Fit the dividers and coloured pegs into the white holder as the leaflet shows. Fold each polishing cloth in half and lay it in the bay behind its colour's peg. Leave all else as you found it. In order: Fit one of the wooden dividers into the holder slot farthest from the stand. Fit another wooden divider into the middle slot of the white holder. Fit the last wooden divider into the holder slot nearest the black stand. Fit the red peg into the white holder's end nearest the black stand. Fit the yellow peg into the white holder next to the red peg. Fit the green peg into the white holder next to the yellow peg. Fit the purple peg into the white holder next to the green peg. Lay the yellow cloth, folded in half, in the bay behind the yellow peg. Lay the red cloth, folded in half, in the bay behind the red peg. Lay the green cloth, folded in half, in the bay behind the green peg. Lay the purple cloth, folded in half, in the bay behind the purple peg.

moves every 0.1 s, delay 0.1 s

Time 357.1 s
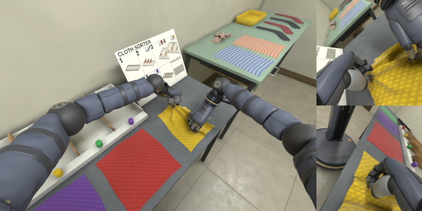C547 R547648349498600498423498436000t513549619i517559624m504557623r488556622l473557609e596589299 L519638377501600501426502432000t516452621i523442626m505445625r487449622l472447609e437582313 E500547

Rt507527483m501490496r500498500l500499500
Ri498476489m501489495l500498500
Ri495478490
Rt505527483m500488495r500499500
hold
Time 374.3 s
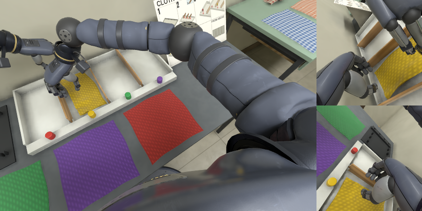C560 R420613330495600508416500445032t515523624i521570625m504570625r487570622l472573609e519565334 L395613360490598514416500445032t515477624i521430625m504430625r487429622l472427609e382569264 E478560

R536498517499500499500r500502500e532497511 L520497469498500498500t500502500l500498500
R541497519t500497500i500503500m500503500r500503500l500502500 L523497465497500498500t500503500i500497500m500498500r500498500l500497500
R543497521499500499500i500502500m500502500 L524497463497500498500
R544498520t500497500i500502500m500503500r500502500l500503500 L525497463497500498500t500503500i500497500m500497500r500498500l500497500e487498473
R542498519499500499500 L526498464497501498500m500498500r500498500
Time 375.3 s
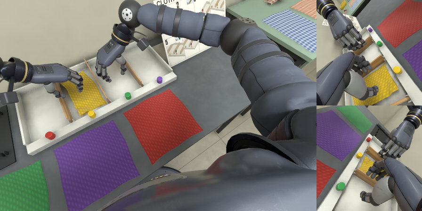C560 R460611347497600504416499445043t515518624i521576625m504576625r487576622l472579609e556565340 L423611326496600507416500445044t515483624i521424625m504424625r487423622l472422609e370571240 E478560

R530503501498500498500t500498500m500502500e525500496 L542501478497500499500i500498500r500498500
R530502501498500499500t500497500i500502500m500502500r500502500l500502500e526500495 L542501478497500499500t500502500i500498500m500498500r500497500l500498500
R529503501e524500495 L543502479498500498500m500498500
R528504500499500499500t500498500i500502500m500502500r500502500l500502500 L543503479498500498500t500502500i500498500m500498500r500498500l500498500
R525505498498500499500 L543504481t500502500
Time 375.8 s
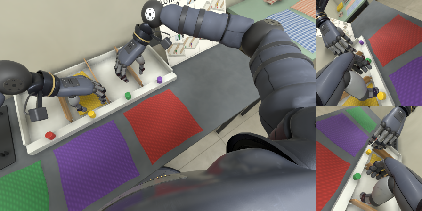C560 R477612348499600502416500446049t515515624i521579625m504579625r487580622l472582609e570565337 L446612313498600502416500445049t515485624i521421625m504421625r487420622l472418609e371573243 E478560

R521506495t500498500m500502500r500502500l500502500 L543506483499500499500i500498500m500498500r500499500
R515509493i500501500 L544508485m500499500r500499500
R511510491i500501500m500501500 L544510487500500499500t500502500m500499500r500498500l500499500
R509512489499499500500 L544511488i500499500e521515525
R509512488499500501500t500499500i500501500m500501500r500501500l500501500 L544511488500500499500i500499500m500499500l501498500
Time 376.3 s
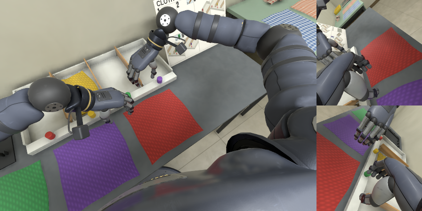C560 R487616345499600500416499446053t515513624i521581625m504581625r487582622l472584609e580567334 L470615304500600501416500445053t515487624i521419625m504419625r487418622l472417609e379580255 E478560

R508512488i500501500 L545512488
R508512488t500498500i500501500m500501500r500501500l500501500 L545513488501500499500i500499500m500499500r500499500
R507514488i500501500 L544514490m500499500
R505516488499500501500 L542517492
R503519489 L540521494500500499500
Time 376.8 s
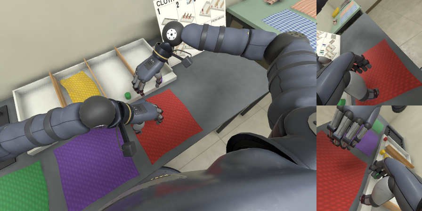C560 R492624339498600499416498446056t515511624i521582625m504582625r487583622l472585609e585570331 L494622298501600501416502445055t515488624i521418625m504418625r487417622l473415609e396591268 E478560

R501522489 L537524496
R499523490e500507498 L530525498t500501500
R499522492e498506499 L523524499
R499519495 L515521499
R499517497 L508517499
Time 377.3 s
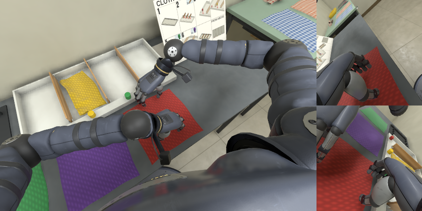C560 R492634333498600498416497446057t515511624i521582625m504582625r487583622l472585609e586574329 L511634296502600501417502445056t515489624i521418625m504417625r487417622l473415609e412602271 E478560

R500513499 L503513500
R500510500 L501511500
R500507500 L500507500
R500505500 L499504500
L499502500
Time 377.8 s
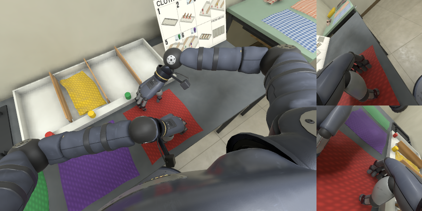C560 R492642333498600498416497446057t515511624i521582625m504582625r487583622l472585609e586577328 L515642296502600501416503445056t515489624i521418625m504417625r487417622l473415609e414605269 E478560

hold
L500500500
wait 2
R500502500 L500501500
R499503499 L500503500
R499503499 L500503500
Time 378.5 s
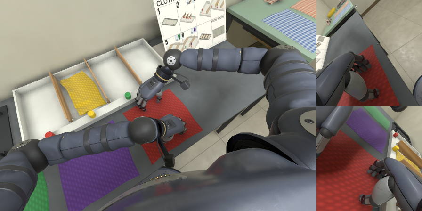C560 R492643333497600498416497446057t515511624i521582625m504582625r487583622l472585609e585577328 L514643296502600501416503445056t515489624i521418625m504417625r487417622l473415609e414605269 E478560

R500502500 L500502500
hold
Lt501500500
Rt501500500
hold
Rt501501500r500497500l500497500 Lt501499500r500503500l500503500
Rt501507500i500497500m500498500r500494500l500494500 Lt501493500i500504500m500502500r500506500l500506500
Rt500503500i500498500r500498500l500498500 Lt500498500i500502500r500502500l500502500
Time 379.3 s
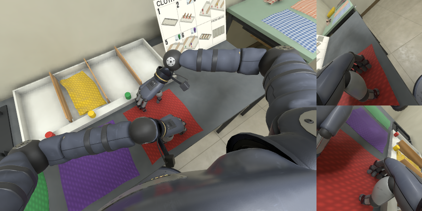C560 R492643333498600498416497446056t515511624i521582625m504582625r487582622l472585609e585578328 L514644297502600501416502445056t515489624i521418625m504417625r487417622l473415609e414605269 E478560

Rt501509500i500496500m500498500r500496500l500497500 Lt501490500i500505500m500503500r500504500l500504500
Rt500503500m500497500r501500500l500499500 L500501500t500497500i500502500m500503500r500501500l500501500
Rt501509500i500496500r500496500l500496500 Lt501491500i500504500r500505500l500504500
Rt501522497i499489499m500494499r500496500l500496500 Lt502480497i500510499m500506499r500504500l500504500
Rt500505500i500498500m500499500r500497500l500498500 Lt501494500i500502500m500501500l500503500
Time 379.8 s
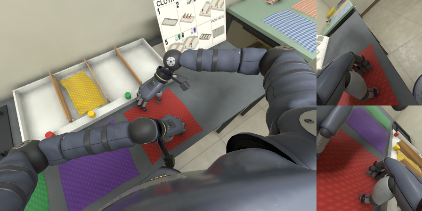C560 R492643333498600499416497446051t515513624i521578625m504579625r488578622l472579609e585578328 L514644296502600501416502445049t515486624i521422625m504421625r487422622l473421609e414605269 E478560

Rt501514498i500493499m500495499r500495500l500495500 Lt501487498i500506499m500505499r500505500l500505500
Rt500493501i500503500m500499500r500501500l500501500 Lt499508501i500497501m500501501r500499500l500499500
Rt500496501i500499500m500496500r500499500l500499500 Lt499504501i500500501m500504501r500501500l500501500
Rt500501500i500499500m500500501r500496500l500496500 Lt499500500i500500501m500499500r500503500l500503500
R500502500t500498501i500500501m500498501r500499500l500499500 L500501500t500502501i500501500m500502500r500501500l500501500
